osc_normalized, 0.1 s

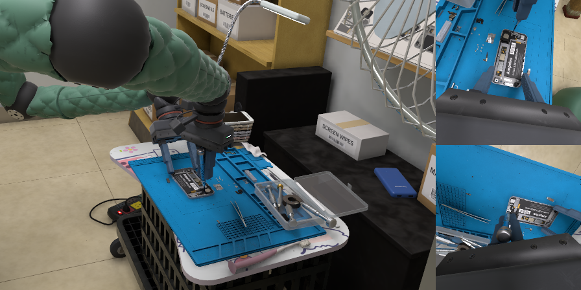R 771 -4 68, 0 0 -100, -73 69 0, 10. L 729 105 24, 22 -64 -74, -94 -34 0, 57. Base. Camera 645 -1005 618, 14 89 -43, 99 -12 6

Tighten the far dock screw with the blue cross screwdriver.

[0.002, 0.005, 0.002, 0.000, 0.000, -0.127, 1.00, 0.000, 0.000, 0.000, 0.000, 0.000, 0.000, -0.03, 0.000, 0.000, 0.000]
